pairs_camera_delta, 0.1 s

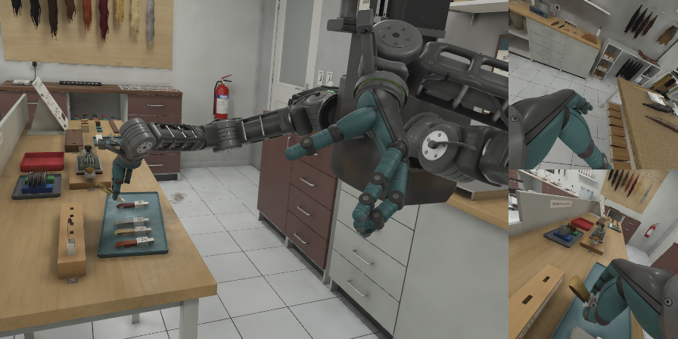R -399 66 1177, -26 94 21, -35 -30 89, 14, tips 16 25 124, 16 64 125, 7 45 65, -10 42 57. L 80 13 452, -79 59 -14, -54 -57 62, 96, tips 15 12 123, 21 -106 124, 4 -106 125, -13 -107 122. Base. Camera 512, 8 -96 -28

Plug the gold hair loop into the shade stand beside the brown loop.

R: position x=-3 y=+9 z=-52 rotation rx=-3.8 ry=-3.4 rz=+8.9 grip=-14 thumb thumb_x=+0 thumb_y=+7 thumb_z=-1 index index_x=+1 index_y=-6 index_z=-1 middle middle_x=+0 middle_y=+0 middle_z=+0 ring ring_x=+0 ring_y=+0 ring_z=+0 | L: position x=+0 y=+0 z=+0 | base forward=+0 left=+0 turn_left=+0.0
